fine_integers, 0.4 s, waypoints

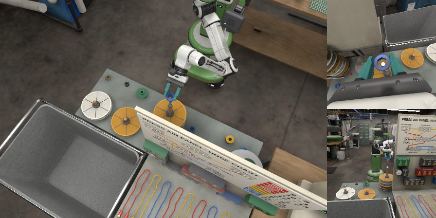R 905 55 419, 79 -1 -61, -1 -100 0, 44. Base. Camera 1382 264 1548, -33 -17 -93, -44 90 -1
90517,5496,41888,28172,-148,13787,4403,0,0,0

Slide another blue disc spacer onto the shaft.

90533,5428,27563,28143,-269,13769,3404,-10,2,0
